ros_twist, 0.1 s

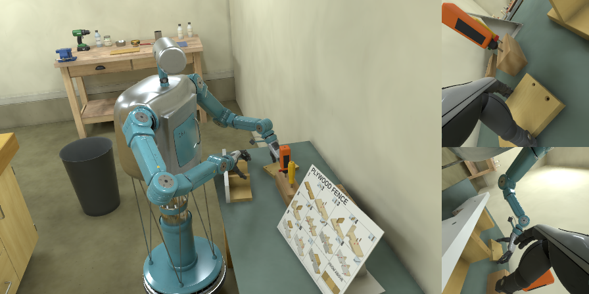R 403 15 140, 43 45 -78, -16 89 43, 80, tips 15 -1 124, 22 94 125, 4 94 125. L 499 257 16, 15 16 -98, -75 66 0, 96, tips 15 8 124, 20 -106 124, 4 -104 125. Base. Camera 931 -1375 1055, -37 80 -47, 92 38 -8

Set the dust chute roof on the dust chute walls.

right_twist: {linear: {x: 0.000, y: 0.000, z: 0.000}, angular: {x: 0.00, y: 0.00, z: 0.00}}
right_gripper: {position: 0.080}
right_thumb: {thumb_x: 0.000, thumb_y: 0.000, thumb_z: 0.000}
right_index: {index_x: 0.000, index_y: 0.000, index_z: 0.000}
right_middle: {middle_x: 0.000, middle_y: 0.000, middle_z: 0.000}
left_twist: {linear: {x: -0.020, y: -0.014, z: 0.004}, angular: {x: -0.01, y: -0.03, z: -0.73}}
left_gripper: {position: 0.083}
left_thumb: {thumb_x: 0.000, thumb_y: 0.000, thumb_z: 0.000}
left_index: {index_x: 0.000, index_y: 0.000, index_z: 0.000}
left_middle: {middle_x: 0.000, middle_y: 0.000, middle_z: 0.000}
cmd_vel: {linear: {x: 0.000, y: 0.000}, angular: {z: 0.00}}
